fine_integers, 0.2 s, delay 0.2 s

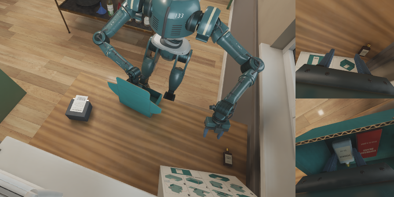R 434 -69 759, 21 -1 -98, 4 100 0, 47. L 514 471 876, 28 16 -95, -31 95 7, 63. Base. Camera 926 245 1722, -47 -19 -86, -44 90 4
43408,-6896,75936,557,29315,-49,4702,51355,47072,87560,-4222,27961,1693,6281,0,0,0

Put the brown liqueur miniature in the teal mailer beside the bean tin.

43421,-6902,75979,559,29313,-54,3722,53152,57313,86641,-3572,27524,2108,6281,8,-6,0
